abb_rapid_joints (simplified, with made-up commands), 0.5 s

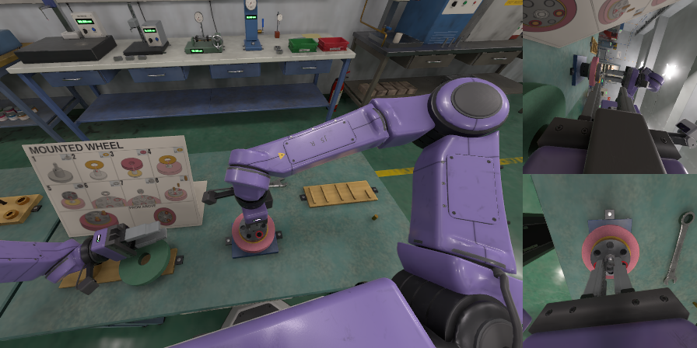R joints 122 32 72 127 86 88 -29, 334 -49 130, 0 1 -100, 100 2 0, 18. L joints 139 34 -16 121 89 -100 -46, 371 195 127, 10 -100 0, 0 0 100, 32. Torso joints 733. Base. Head -14 50. Camera 124 -19 584, 62 -16 -77, -25 -97 0
T_ROB_R: MoveAbsJ [122.1,31.7,71.7,127.3,86.3,87.6,-28.9], v10, fine, tool0;
T_ROB_R: g_MoveTo 18.3;
T_ROB_L: MoveAbsJ [138.8,34.2,-16.3,121.5,89.1,-100.1,-45.6], v10, fine, tool0;
T_ROB_L: g_MoveTo 31.8;
Set_torso [733.1];
Set_base [0.0,0.0,0.0];
Set_head [-14.4,50.4];

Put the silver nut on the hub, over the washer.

T_ROB_R: MoveAbsJ [121.6,31.6,71.1,127.3,85.7,87.0,-28.5], v10, fine, tool0;
T_ROB_R: g_MoveTo 13.4;
